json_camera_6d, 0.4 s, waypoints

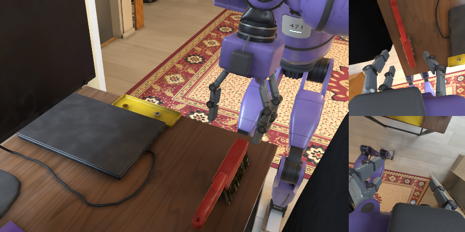R -46 -359 974, -1 80 59, -89 -28 36, 128. L 122 9 657, -10 88 47, -85 -32 41, 90. Camera 575, 1 -80 -59
{"right": {"position": [-0.046, -0.359, 0.974], "rotation": [-0.459, 0.524, -0.718, -0.888, -0.281, 0.363], "gripper": 0.128}, "left": {"position": [0.122, 0.009, 0.657], "rotation": [-0.513, 0.356, -0.781, -0.852, -0.319, 0.414], "gripper": 0.090}}

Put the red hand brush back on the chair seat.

{"done": true}
